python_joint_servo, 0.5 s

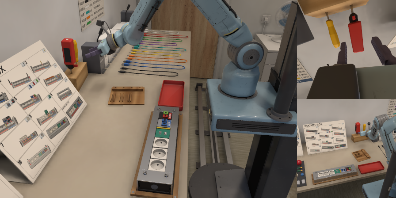R joints -12 38 -21 113 148 45 13, 704 -8 1019, 91 8 -40, -8 100 0, 56. Torso joints 535. Base. Camera 332 1052 1405, 10 -86 -50, -99 -12 1
arm.servo_j([-0.218, 0.655, -0.358, 1.974, 2.576, 0.793, 0.222])
arm.gripper.move(0.056)
torso.move(0.535)
base.move(0.000, 0.000, 0.000)

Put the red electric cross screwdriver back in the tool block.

finish()
